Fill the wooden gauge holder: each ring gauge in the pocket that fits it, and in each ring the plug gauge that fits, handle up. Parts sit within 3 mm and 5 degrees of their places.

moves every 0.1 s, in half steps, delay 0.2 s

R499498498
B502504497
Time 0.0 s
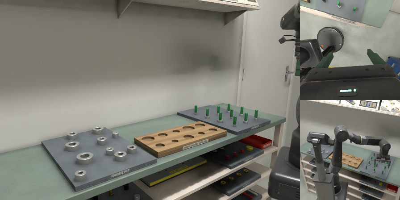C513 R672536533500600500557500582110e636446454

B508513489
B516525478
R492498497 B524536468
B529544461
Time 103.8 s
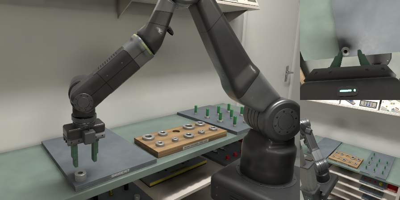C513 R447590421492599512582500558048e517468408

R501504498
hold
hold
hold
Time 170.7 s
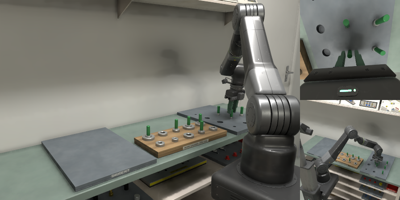C513 R610594572492599511582500558029e593477497

R500498497
R500498497500500500471
hold
hold
hold
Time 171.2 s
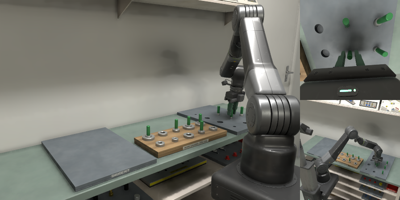C513 R610595571492599511582500558029e593477497

hold
hold
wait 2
R500490497
R500478497
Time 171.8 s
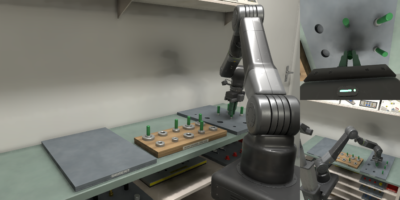C513 R610595571492599511582500558014e593477497

R500464497
R498454496
R488446486
R475444473
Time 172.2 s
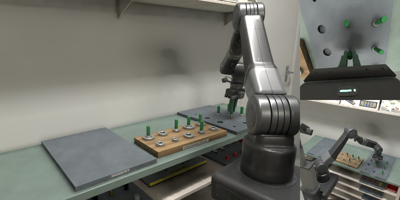C513 R610589571492599511582500558014e592474494

R455454453
R436468438
R426482428
R424492424
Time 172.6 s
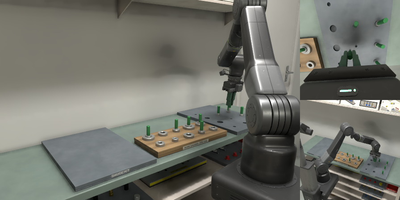C513 R601580563492599511582500558014e588465484

R422498423
R422498423
R422498423
R422498423
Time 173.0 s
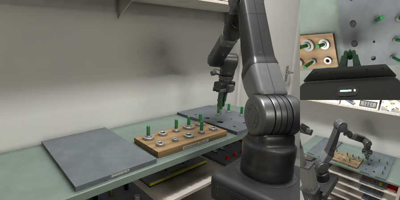C513 R584579547492599511582500558014e580457473

R422498423
R422498423
R422498423
R422498423
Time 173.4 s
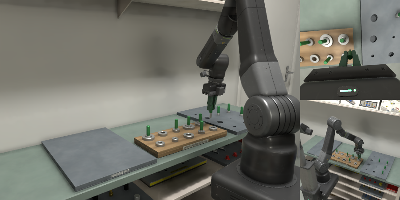C513 R568579531493599511582500558014e573452461

R422498423
R422500423
R422500423
R421498424
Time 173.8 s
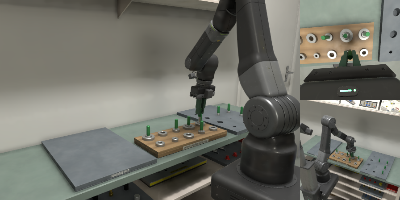C513 R551579514493599511582499558014e568449451

R424498424
R426500428
R433504435
R442508444
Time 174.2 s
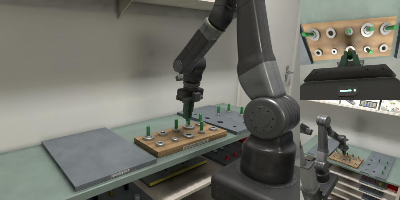C513 R535579499493599512582499557014e564447442

R458516458
R472524473
R486524488
R495518497
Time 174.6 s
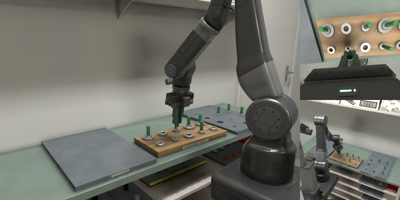C513 R525582489493599511582500558014e559448439

hold
hold
hold
hold
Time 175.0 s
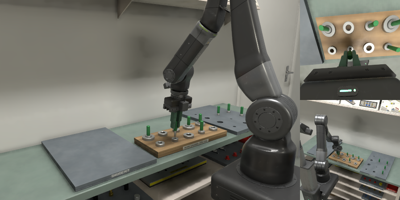C513 R524585489492599511582500558014e557449441

R500500500
R502500501
hold
R503500500
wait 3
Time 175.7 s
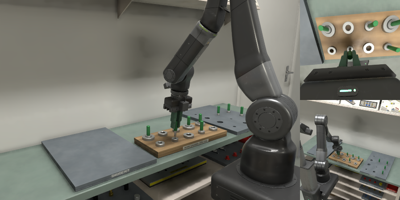C513 R525585489492599511582500558014e557449441

R500504500
R500508500
R501510498
R501508498
R501508498
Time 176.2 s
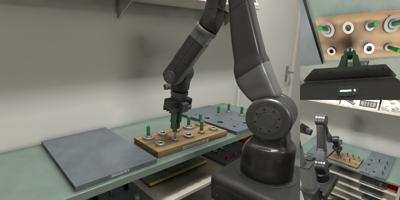C513 R525586489492599511582500558014e555450442

R501510498
R503510500
R501510498
R500508500
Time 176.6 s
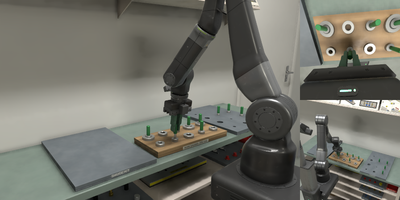C513 R525589489492599511582500558014e554451443

R500508500
R501510498
R501510498
R501510498
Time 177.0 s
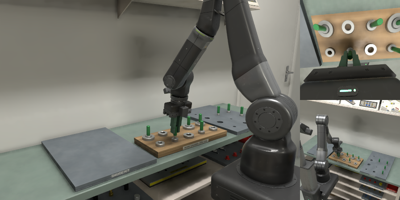C513 R525591489492599511582500558014e552452445

R500508500
hold
hold
R501498498
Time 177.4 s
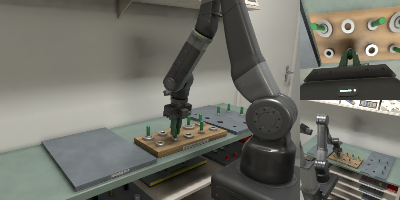C513 R524592489492599511582500558014e550452446

hold
hold
hold
R501500498500500500512
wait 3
R502496501
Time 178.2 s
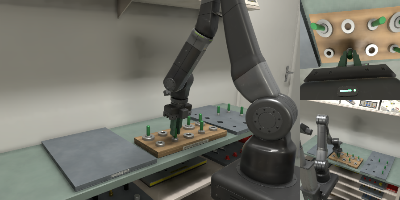C513 R525592489492599511582500558026e550452446

R502486501
R502472501
R501452498
R507444505500500500503
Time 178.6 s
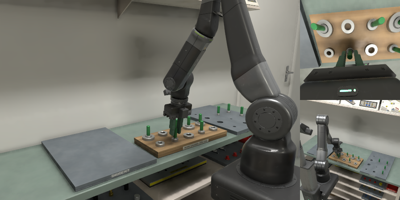C513 R525591489492599511582500558026e553451444

R516450519
R528464540
R545480561
R559492579
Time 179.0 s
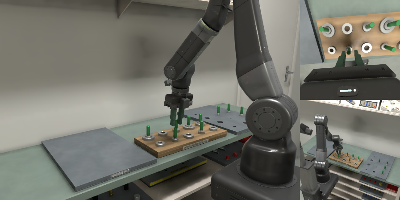C513 R527580492492599511582500558029e562447440

R565498588
R566500591
R567500589
R567500589
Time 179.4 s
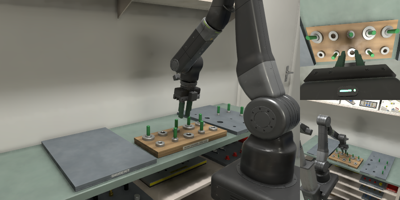C513 R539578509492599511582501558029e565449449

R565500588
R565500588
R567500589
R567500589
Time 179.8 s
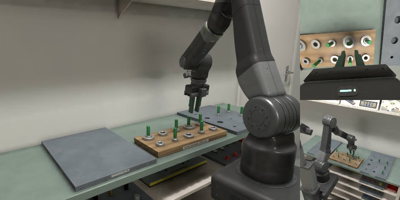C513 R553578528492599511582501558029e568453461

R565498588
R565498588
R565498588
R565500588
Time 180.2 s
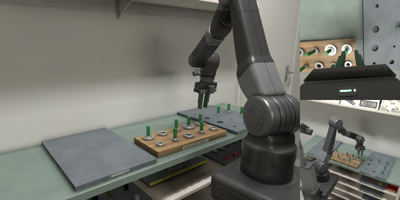C513 R567578548492599511582501558029e573459474

R564498587
R565498585
R565498585
R561500583
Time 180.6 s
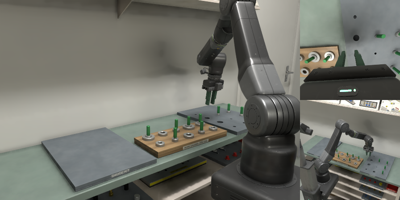C513 R581578567492599511582501558029e579467487

R554504573
R544510558
R532518542
R520522527
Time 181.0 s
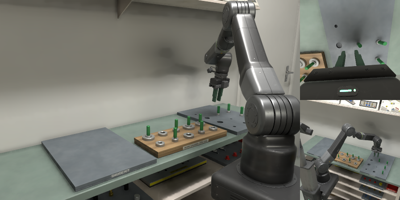C513 R594579584492599511582501558029e585478498

R509520511
R503514502
R501506498
hold
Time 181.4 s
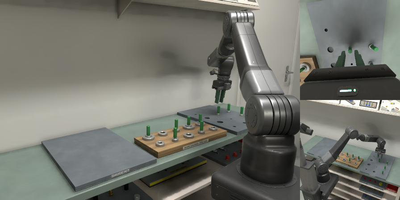C513 R597584589492599511582500558029e586482502

hold
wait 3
R499496494
hold
hold
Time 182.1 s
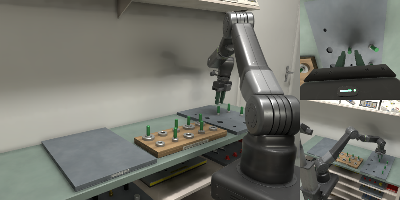C513 R598585589492599511582500558029e586482502

hold
R500510497
R498522496
R498536496
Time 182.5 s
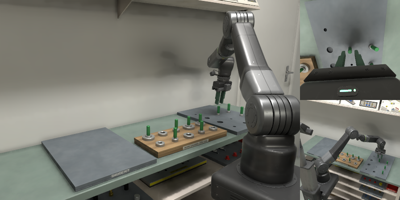C513 R597586589492599511582500558029e586482502

R500542497
R500538497
R500524497
R500508497
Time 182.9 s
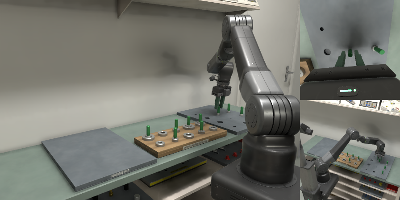C513 R597594589492599511582500558029e586486505

hold
hold
R500498497500500500471
hold
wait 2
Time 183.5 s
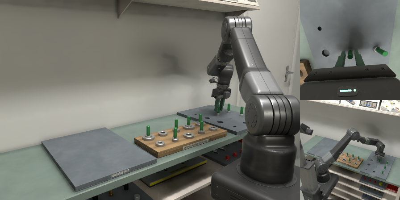C513 R597595589492599511582500558029e586487506

hold
hold
hold
hold
R500488497
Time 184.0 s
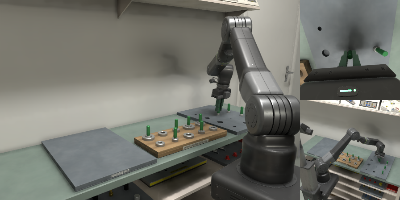C513 R597595589492599511582500558014e586487506

R500476497
R500460497
R499448494
R492432487
R481422474
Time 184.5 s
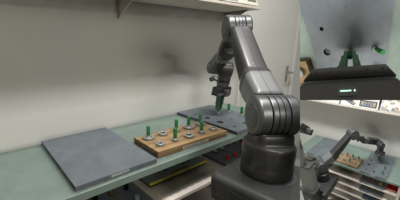C513 R597589589492599511582500558014e586483503

R465424453
R449438434
R438454422
R434466414
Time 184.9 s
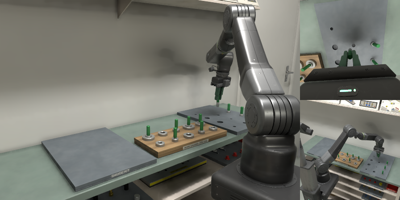C513 R592575582492599511582500558014e582471492

R432478410
R432486410
R429494410
R430498409
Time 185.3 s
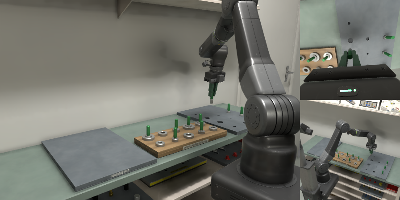C513 R577568564492599512582500558014e576460477

R430498409
R430496409
R430498409
R430498409
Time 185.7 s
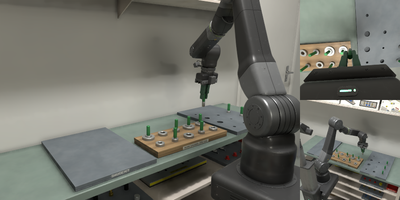C513 R562568545492599511582500558014e571453463

R429498410
R429498410
R430498411
R432498410
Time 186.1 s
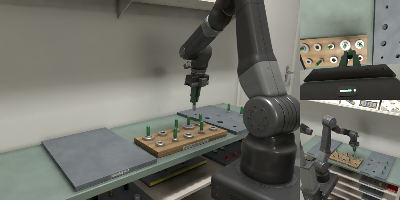C513 R547568526493599511582499558014e568449450

R430498409
R430500409
R430502411
R430506411
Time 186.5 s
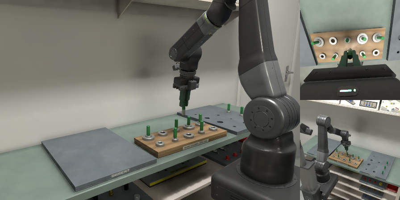C513 R532568507493599512582499558014e567446439

R431514414
R434524417
R442538430
R455546446
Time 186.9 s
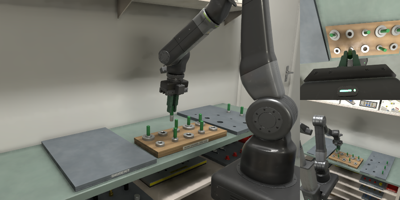C513 R517570488493599512582499558014e563446433

R471550465
R486548482
R496536492
R500522497
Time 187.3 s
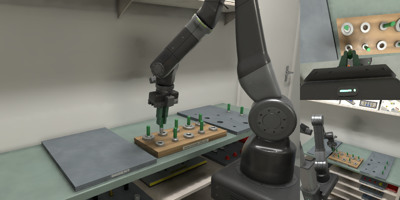C513 R509580478493599511582500558014e553449434

hold
R502502501
hold
hold
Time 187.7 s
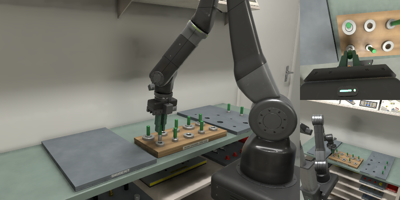C513 R508584478492599511582500558014e551450435

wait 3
R502500501
hold
hold
R503498500
hold
